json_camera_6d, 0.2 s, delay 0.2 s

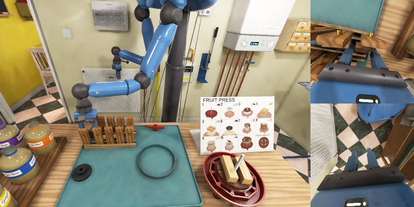R -327 -235 1288, -4 85 53, 41 50 -76, 30. L -340 145 748, -3 90 44, -100 1 -9, 52. Base. Camera 617, 5 -85 -53
{"right": {"position": [-0.327, -0.235, 1.288], "rotation": [0.911, -0.183, 0.370, 0.410, 0.499, -0.763], "gripper": 0.030}, "left": {"position": [-0.340, 0.145, 0.748], "rotation": [0.085, 0.440, -0.894, -0.996, 0.010, -0.090], "gripper": 0.052}, "base": [0.000, 0.000, 0.000]}

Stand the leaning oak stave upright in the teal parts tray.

{"right": {"position": [-0.327, -0.235, 1.288], "rotation": [0.911, -0.183, 0.370, 0.410, 0.499, -0.763], "gripper": 0.030}, "left": {"position": [-0.340, 0.146, 0.747], "rotation": [0.088, 0.440, -0.894, -0.996, 0.012, -0.092], "gripper": 0.027}, "base": [0.000, 0.000, 0.000]}
